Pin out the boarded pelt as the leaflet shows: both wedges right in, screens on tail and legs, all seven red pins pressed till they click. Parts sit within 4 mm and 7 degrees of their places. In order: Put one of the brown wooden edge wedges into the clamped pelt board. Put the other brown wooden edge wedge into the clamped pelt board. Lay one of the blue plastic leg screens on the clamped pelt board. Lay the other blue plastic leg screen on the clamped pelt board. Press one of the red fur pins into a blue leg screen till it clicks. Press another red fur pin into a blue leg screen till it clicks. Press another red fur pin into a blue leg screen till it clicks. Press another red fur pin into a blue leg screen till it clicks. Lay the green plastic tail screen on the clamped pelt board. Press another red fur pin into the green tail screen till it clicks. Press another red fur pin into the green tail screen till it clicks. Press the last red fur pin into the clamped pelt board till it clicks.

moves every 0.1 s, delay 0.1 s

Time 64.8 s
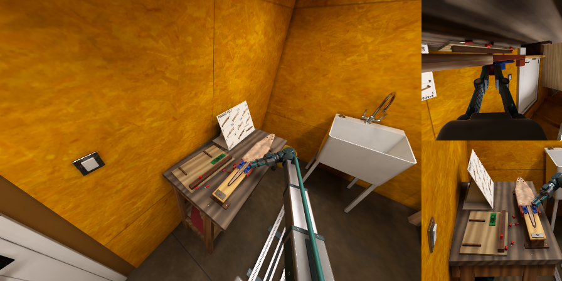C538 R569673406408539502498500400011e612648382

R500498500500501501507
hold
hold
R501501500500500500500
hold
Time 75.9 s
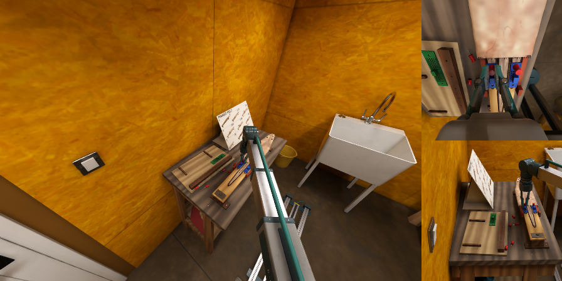C538 R556671415500600500575500434011e555616390

hold
hold
hold
R500498500
R499494500
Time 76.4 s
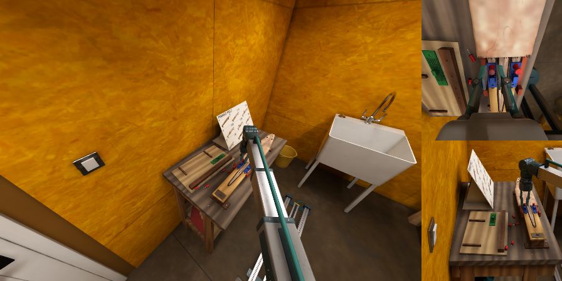C538 R556671415500600500575500434019e555615390

R497488499500497500500
R494484499500493500500
R487483497500485500500
R479485496500476500500
R469490494500465500500
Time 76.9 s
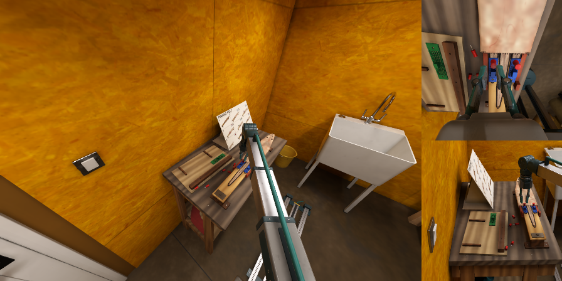C538 R553665415500600500583500444018e552611389

R462495492500457500500
R458499491500452500500
R456503491500450500500
R455513491500449500500
R456524491500449500500
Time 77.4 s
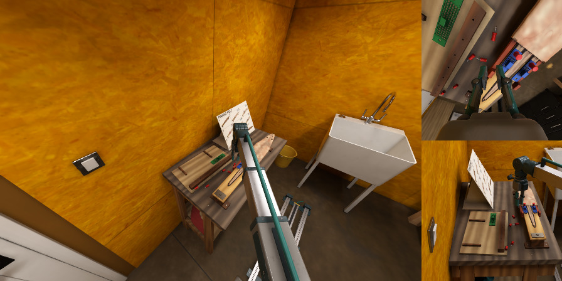C538 R538666415500600500600500504018e539612390

R459536491500452500500
R463542492500458500500
R471538494500467500500
R479530495500477500500
R488518497500486500500
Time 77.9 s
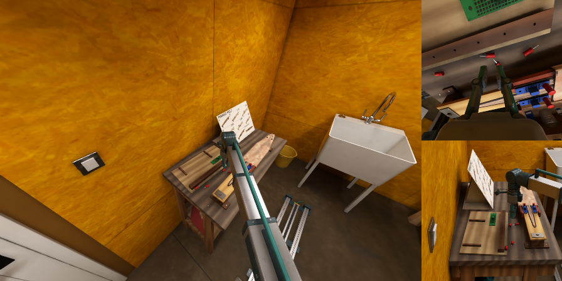C538 R524678409500600500586500551018e527621384

hold
hold
hold
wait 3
R500501501500500500530
R500503501
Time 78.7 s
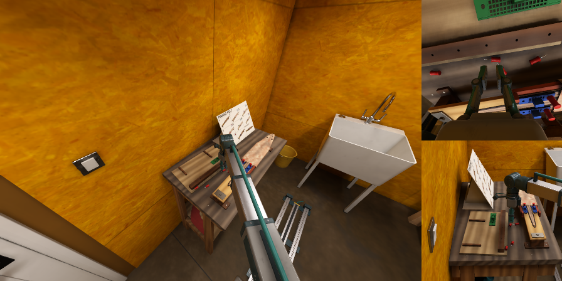C538 R522681408500600500581500559018e525625384

R500506501500499500500
R501509500500498500500
R501513500
R501515500500498500500
R500517500
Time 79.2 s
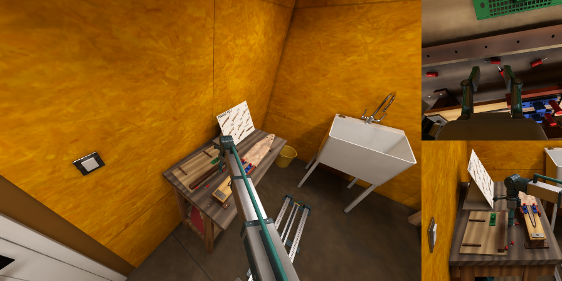C538 R523686411500600500579500561048e527629387

R500517500
R500516500500499500500
R500514500
R500511500
R500507500
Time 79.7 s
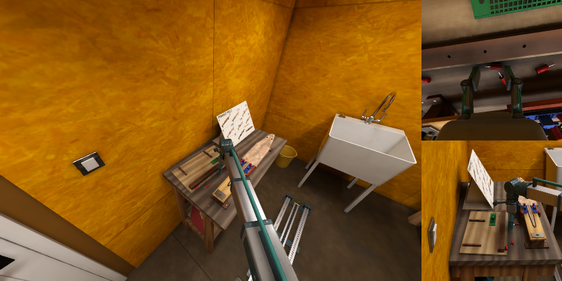C538 R522691409500600500579500561049e525633384

R500504500
hold
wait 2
R500500500500500500488
hold
hold
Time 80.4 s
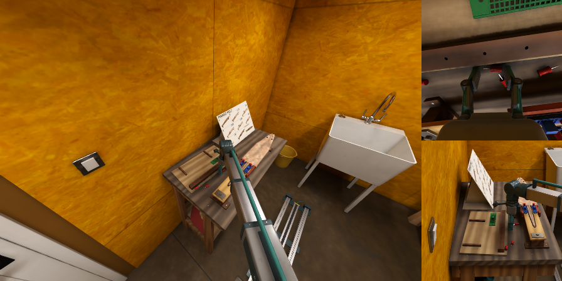C538 R522692409500600500579500561048e525634384

hold
hold
hold
hold
R500500500500500500496
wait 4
R500497500
R500493500
R500487500
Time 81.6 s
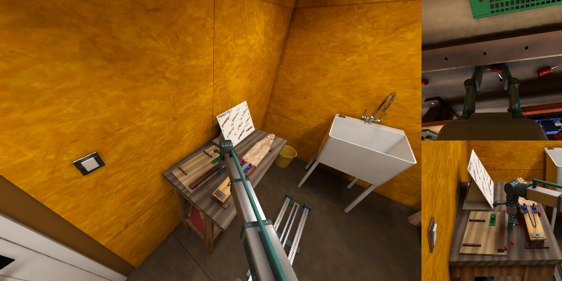C538 R522692409500600500579500561039e525634384

R499481501
R494477507500502500500
R488475515500504501500
R477479530499508501500
R467485543499511501500
